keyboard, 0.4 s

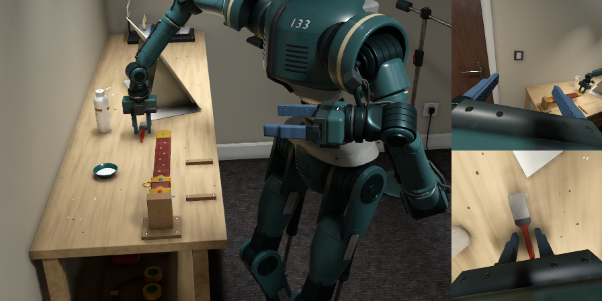R -302 877 1774, 0 100 3, 100 -1 5, 34. L 85 454 948, -96 7 27, 28 13 95, 110. Base. Camera 890, -1 48 88, 100 2 0

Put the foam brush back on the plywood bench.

R> d1 r40 s1
